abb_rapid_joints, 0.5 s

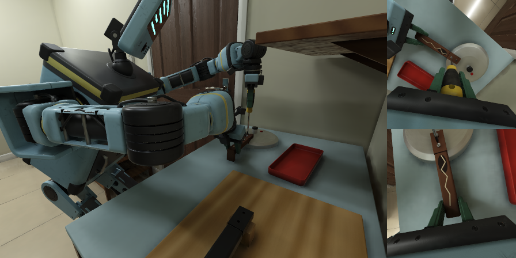R joints 126 16 -95 95 -96 58 16, 538 66 43, 20 42 -88, 91 -42 0, 32. L joints 142 29 -90 75 102 -103 -137, 596 190 200, 1 1 -100, 8 100 1, 33. Torso joints 305. Base. Camera 540 -568 349, -23 91 -33, 97 24 -3
T_ROB_R: MoveAbsJ [126.2,16.3,-95.3,95.4,-95.6,58.2,16.1], vmax, fine, tool0;
T_ROB_R: g_MoveTo 31.6;
T_ROB_L: MoveAbsJ [141.8,29.0,-90.0,74.8,102.5,-102.9,-137.3], vmax, fine, tool0;
T_ROB_L: g_MoveTo 32.8;
Set_torso [305.3];
Set_base [0.0,0.0,0.0];

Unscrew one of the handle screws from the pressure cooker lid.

T_ROB_R: MoveAbsJ [126.1,16.3,-95.3,95.3,-95.5,58.2,15.8], vmax, fine, tool0;
T_ROB_R: g_MoveTo 0.0;
T_ROB_L: MoveAbsJ [139.5,29.4,-87.9,75.4,101.0,-103.2,-154.5], vmax, fine, tool0;
T_ROB_L: g_MoveTo 0.0;
Set_base [-0.1,0.0,0.0];
